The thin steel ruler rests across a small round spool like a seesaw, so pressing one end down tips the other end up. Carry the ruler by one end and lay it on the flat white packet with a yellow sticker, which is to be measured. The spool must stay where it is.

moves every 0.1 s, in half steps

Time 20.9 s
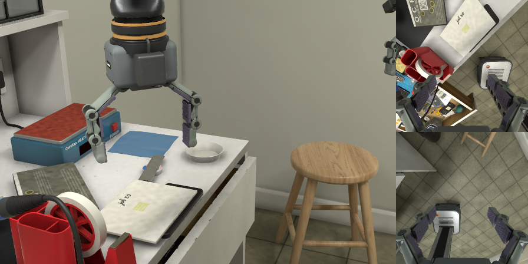C523 R617577510500600501593500536106e646533434 L483569396500600500593500536106e495491318

R504498499 L502496495
hold
L494496496501502502500e502510495
R501498497 L485496499503502503500e503530490
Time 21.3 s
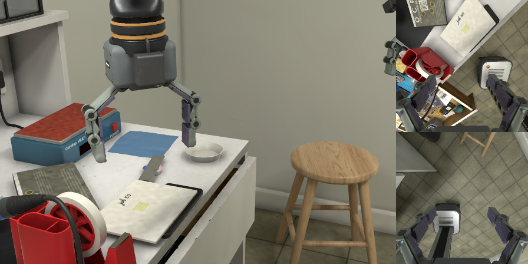C523 R617577510500600500593500536106e646533435 L483569396500600500593500535106e495491318

R501498497 L469496503507504506500e505554490
L458498507509506507500e508576493
L451502512508508510500
L451506516508510510500
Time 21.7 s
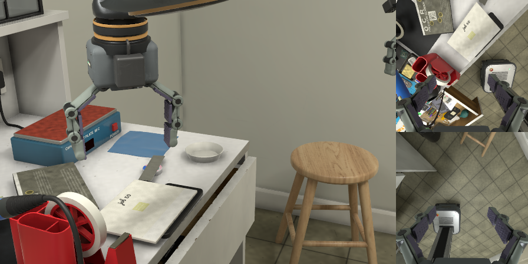C523 R617577510500600500593500536106e646533434 L476570398496600504595502532106e496501316

L458514524508510510500
L468520533505512507500
L485524544501512504500
L502526557498514501500
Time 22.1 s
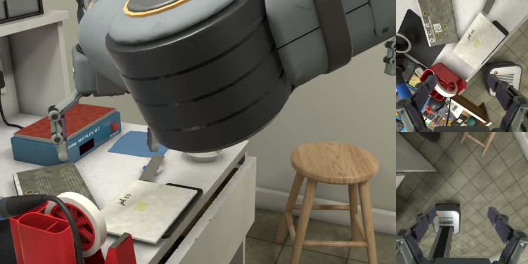C523 R617577510500600501593500536106e646533434 L470573403494600507596504527106e501521321

L521524567497516499500
L536518572496518495500
L546512572496518495500
L550504565495516493500
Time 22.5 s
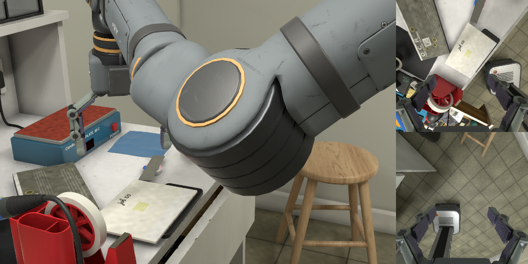C523 R617577510500600501593500536106e646533434 L475576414498600506598501517106e508537337

L546500555496514495500
L536496540497510497500
hold
L512496510500504500500
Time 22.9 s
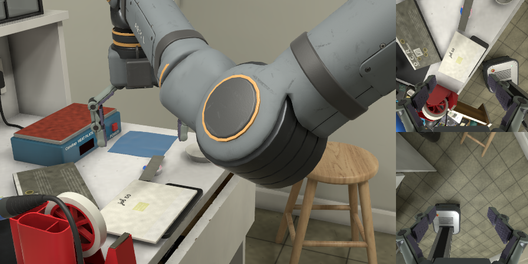C523 R617577510500600500593500536106e646533434 L480576421500600504599500512106e514542348

hold
hold
L502496499500500500500
hold
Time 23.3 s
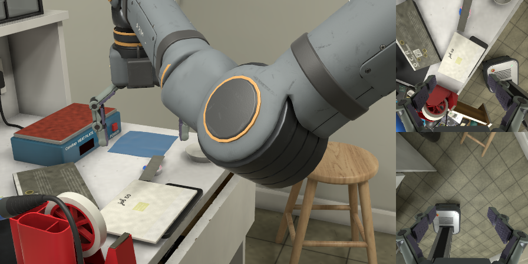C523 R617577510500600500593500536106e646533434 L480576421500600504599500511106e514543348

L503498501500500500495
L500506513500504500500
L498514529502510499483
L494524553502516499500
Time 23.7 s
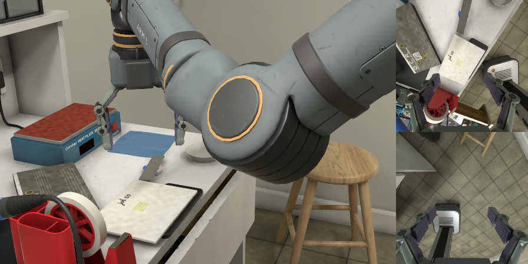C523 R617577510500600501593500536106e646533434 L480578424501600504600499509089e515543351

L494534575504522500482
L493542595505526502500
L494546603505530502480
L492544603505530502500
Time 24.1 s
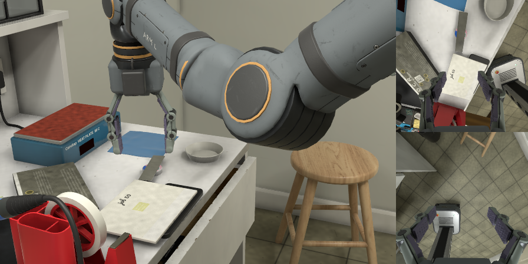C523 R617577510500600501593500536106e646533434 L478585438502600506600498495066e520542365

L493540595505528502489
L496532574505524502500
L499522554505518502500
L500512530
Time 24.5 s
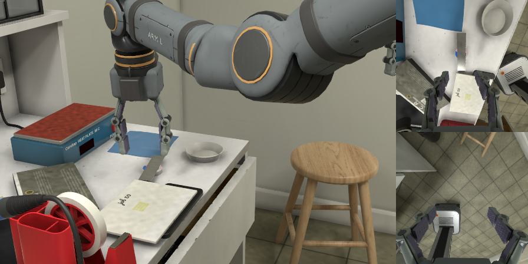C523 R617577510500600501593500536106e646533434 L477590450503600507598499482060e523535379

hold
hold
hold
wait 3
L503494497
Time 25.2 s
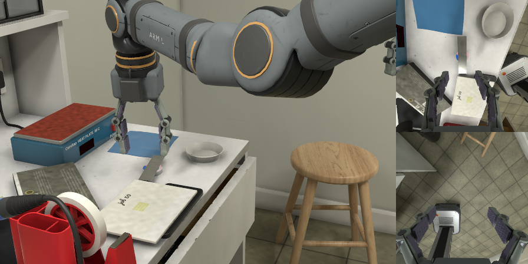C523 R617577510500600500593500536106e646533434 L477591451502600508598499481060e524534380

hold
hold
hold
L503500497500500500485
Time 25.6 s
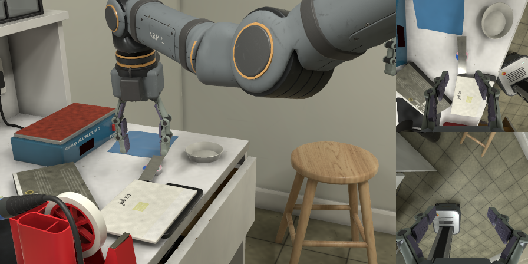C523 R617577510500600500593500536106e646533434 L477590451502600508598499481060e523534380

L504516492
L503536490501500502478
L505550490
L503552490
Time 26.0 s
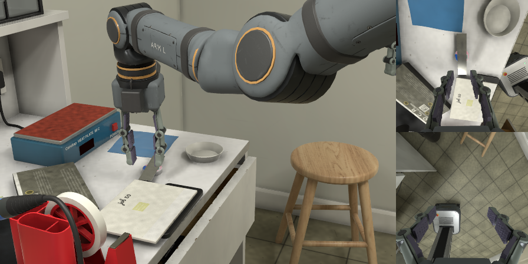C523 R617577510500600500593500536106e646533434 L477596450502600508598500481038e524536379

L504546492
L502540495
L503526497
hold
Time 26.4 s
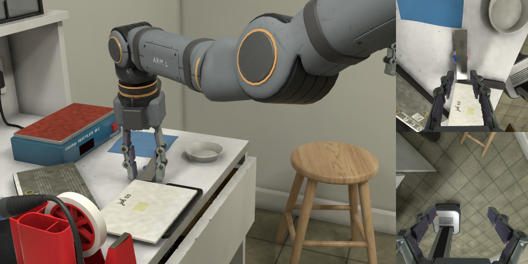C523 R617577510500600500593500536106e646533434 L477602450502600508598500481038e525536380

hold
hold
L503496497500500500478
hold
hold
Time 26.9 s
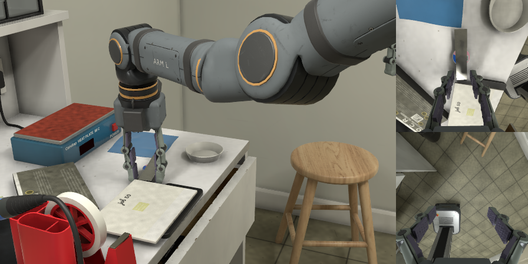C523 R617577510500600500593500536106e646533434 L477603450502600508598500481036e525536379

hold
hold
hold
hold
L501496497500500500504
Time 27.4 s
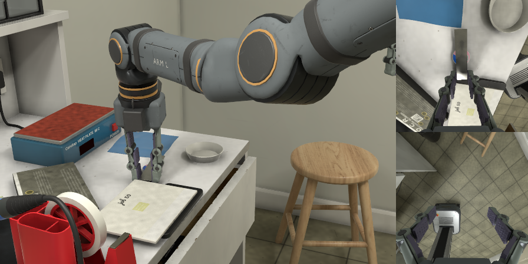C523 R617577510500600500593500536106e646533434 L477603450502600508598500481023e525536380

hold
hold
hold
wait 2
L504484499
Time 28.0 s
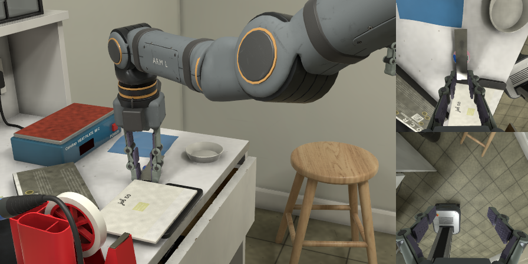C523 R617577510500600500593500536106e646533434 L477603450502600508598500481023e525536380

L503468497503500501500
L505444490503504501500
L504430475501508502500
L504434441500512500500
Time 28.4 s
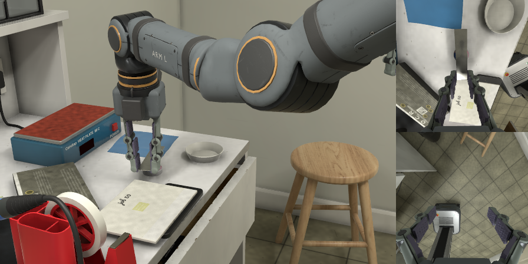C523 R617577510500600500593500536106e646533434 L477596449501600509598501480023e524538377

L504448407499516498500
L506472378499520498500
L508490367499520498500
L509512371499520498500
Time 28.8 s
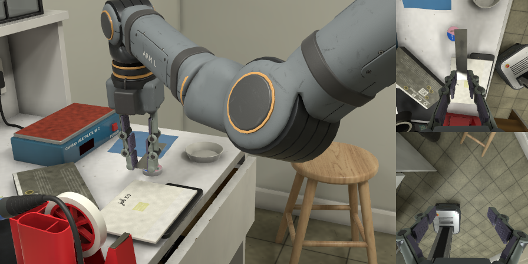C523 R617577510500600500593500536106e646533434 L477590433501600510596502471023e520545359

L509526381497518499500
L508534407497516499500
L506534436
L506524464499506498500
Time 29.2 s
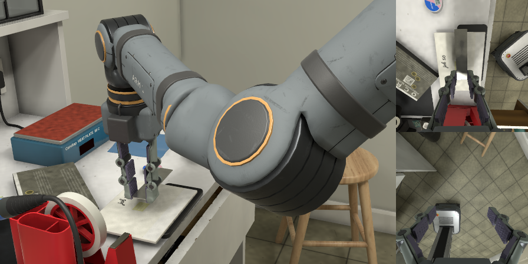C523 R617577510500600500593500536106e646533434 L478595417502600509593501463023e516546341

hold
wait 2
L501498497
L501498497
L501500497
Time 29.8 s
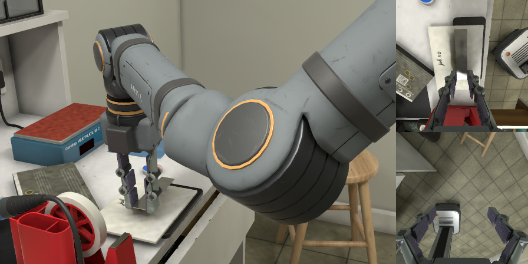C523 R617577510500600500593500536106e646533434 L478597415503600508592500462023e516545339

L501504497
L502508499
L504510499
L504510499
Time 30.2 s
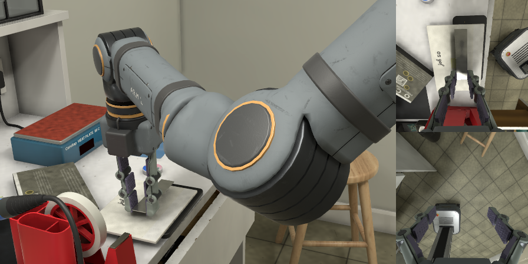C523 R617577510500600500593500536106e646533434 L478598415503600508592500462023e516546339

L502510499
L501510497
L502510499
L501508497
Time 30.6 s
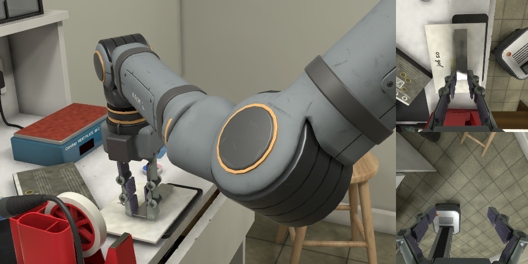C523 R617577510500600500593500536106e646533434 L478600415503600508592500462023e517546339

L504508499
L502498499
hold
hold
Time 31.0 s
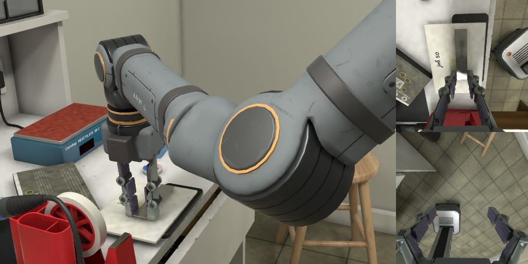C523 R617577510500600500593500536106e646533434 L478600415503600508592500461023e517546340

hold
hold
hold
L503496497500500500510
L503496497500500500508
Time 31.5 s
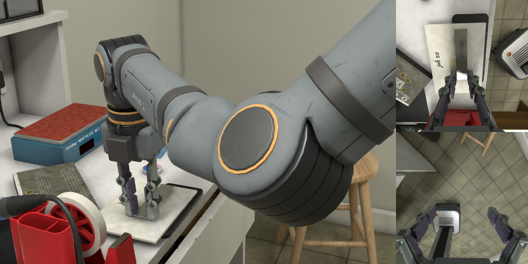C523 R617577510500600500593500536106e646533434 L478600415503600508592500462023e517546339

hold
hold
L502496499500500500507
hold
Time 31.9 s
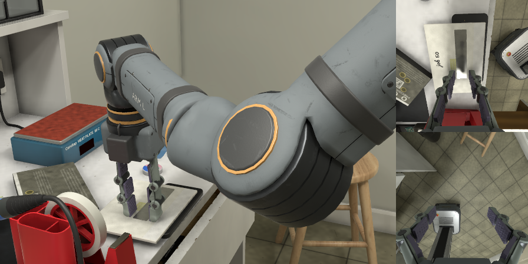C523 R617577510500600500593500536106e646533434 L478600415503600508592500462031e517546339

hold
hold
L501492497500500500504
L503478497
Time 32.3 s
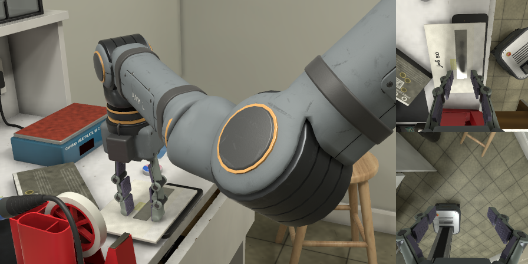C523 R617577510500600500593500536106e646533434 L478600415503600508592500462042e517546339

L501456497500500500516
L502430499
L502410499500500500530
L502398499
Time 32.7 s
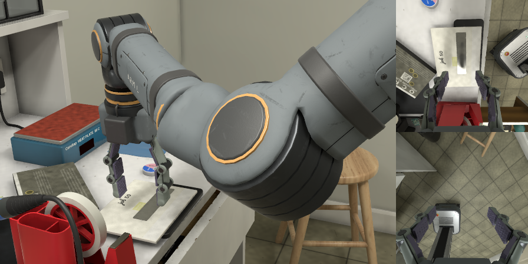C523 R617577510500600500593500536106e646533434 L478593415503600508592500462061e514544338

L504402499500500500520
L502418499
L503442497
hold
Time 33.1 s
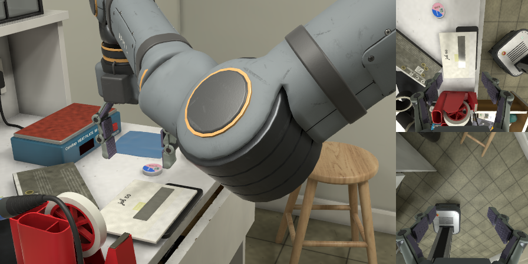C523 R617577510500600500593500536106e646533434 L478578415503600508592500462086e510539338

L502484499
hold
hold
hold
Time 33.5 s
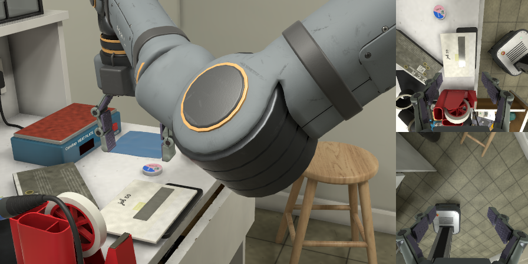C523 R617577510500600500593500536106e646533434 L478576415503600508592500462086e509538338

L503496497
hold
hold
hold
hold
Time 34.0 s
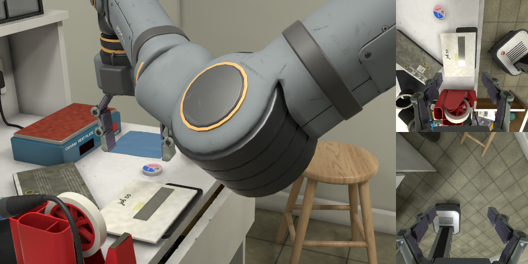C523 R617577510500600500593500536106e646533434 L478576415503600508592500462086e509538338

hold
hold
hold
hold
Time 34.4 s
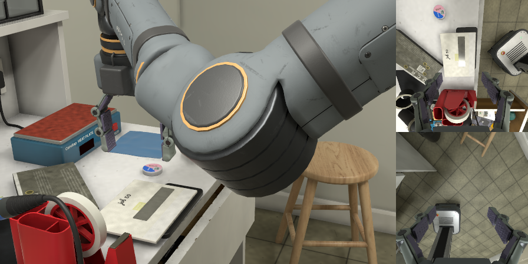C523 R617577510500600500593500536106e646533434 L478576415503600508592500462086e509538338

hold
hold
hold
hold
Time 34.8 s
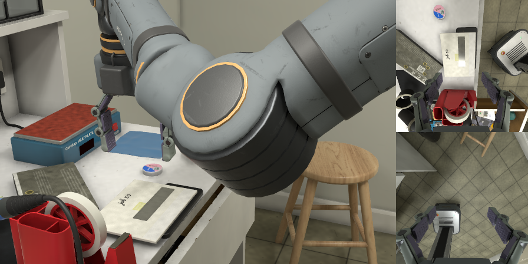C523 R617577510500600500593500536106e646533434 L478576415503600508592500462086e509538338

done
